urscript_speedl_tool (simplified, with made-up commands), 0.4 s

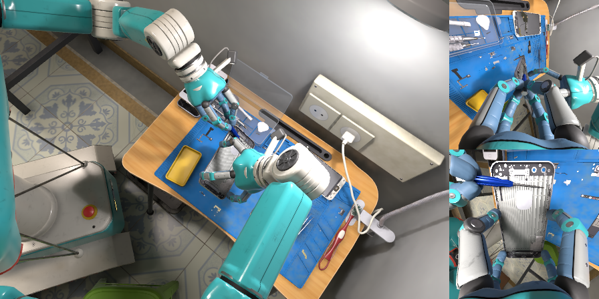R 37 655 207, -50 82 28, 15 40 -90, 96, tips 0 -55 124, 53 0 124, 0 54 123, -56 0 124. L 36 619 302, 53 70 -48, 82 -56 10, 4, tips 0 8 123, 9 0 123, 0 -8 123, -10 0 123. Base. Camera 785, 4 93 36, 100 -5 0

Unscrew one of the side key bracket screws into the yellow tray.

right: speedl(in_tool([0.000, 0.000, 0.000, 0.00, 0.00, 0.00]), a=5)
right: rq_move(92)
right: set_thumb([0.000, 0.000, 0.000])
right: set_index([0.000, 0.000, 0.000])
right: set_middle([0.000, 0.000, 0.000])
right: set_ring([0.000, 0.000, 0.000])
left: speedl(in_tool([0.003, 0.001, 0.001, 0.07, 0.06, 2.14]), a=5)
left: rq_move(255)
left: set_thumb([0.000, -0.003, -0.003])
left: set_index([-0.007, 0.000, -0.005])
left: set_middle([0.000, 0.007, -0.005])
left: set_ring([0.005, 0.000, -0.003])
set_base([0.000, 0.000, 0.000])
